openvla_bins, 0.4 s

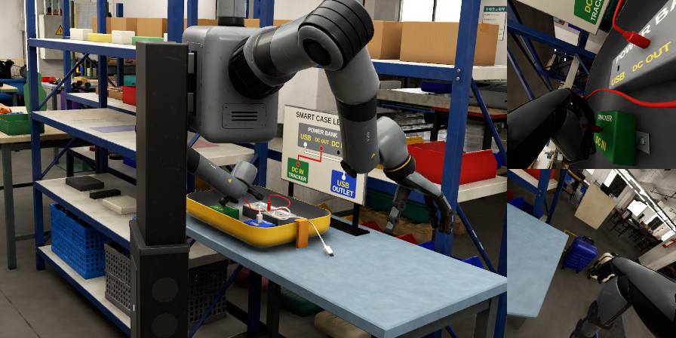R 344 122 1295, -4 97 22, 95 -3 30, 96, tips 17 -13 122, 29 106 123, 6 107 125, -18 107 121. L -105 114 2114, -54 71 46, -15 46 -88, 0, tips 12 -34 107, 24 -54 111, 6 -45 64, -14 -42 57. Base. Camera 651, 4 -97 -22

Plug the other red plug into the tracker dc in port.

128 128 128 128 128 128 255 128 128 128 128 128 128 128 128 128 128 128 128 128 130 128 128 128 128 1 128 128 128 128 128 128 128 128 128 128 128 128 128 128 128
